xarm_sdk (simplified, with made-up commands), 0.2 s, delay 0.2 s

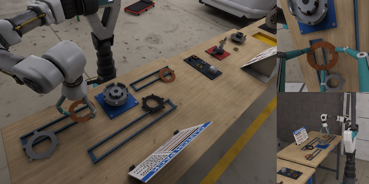R 502 -357 92, -17 -1 -99, 76 -64 -12, 91, tips 0 -52 199, 45 25 199, -46 27 199. Base. Camera 894 -400 621, -49 43 -76, 59 80 8
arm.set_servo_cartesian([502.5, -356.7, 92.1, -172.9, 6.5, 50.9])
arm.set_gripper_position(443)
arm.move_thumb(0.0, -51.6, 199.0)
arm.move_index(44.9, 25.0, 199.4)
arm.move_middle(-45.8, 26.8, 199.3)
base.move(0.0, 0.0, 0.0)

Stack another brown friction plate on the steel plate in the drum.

arm.set_servo_cartesian([489.2, -245.4, 113.2, -177.5, 1.6, 57.5])
arm.set_gripper_position(371)
arm.move_thumb(0.0, -32.7, 197.0)
arm.move_index(17.9, 10.0, 195.4)
arm.move_middle(-17.9, 10.6, 195.3)
base.move(0.0, 0.1, 0.0)
